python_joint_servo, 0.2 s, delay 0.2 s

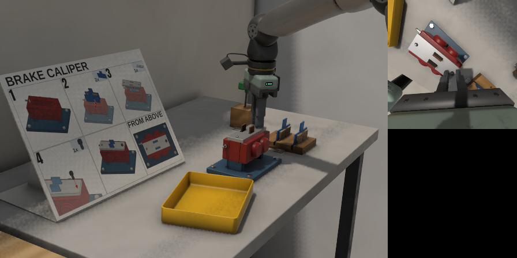R joints 19 24 -1 91 0 65 113, 543 -180 108, 0 0 -100, 73 -68 0, 17. Torso joints 420. Camera -61 1075 524, 51 -81 -31, -84 -54 4
arm.servo_j([0.336, 0.427, -0.010, 1.585, 0.003, 1.128, 1.973])
arm.gripper.move(0.017)
torso.move(0.420)

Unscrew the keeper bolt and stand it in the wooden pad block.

arm.servo_j([0.216, 0.432, -0.170, 1.581, 0.076, 1.135, 2.819])
arm.gripper.move(0.000)
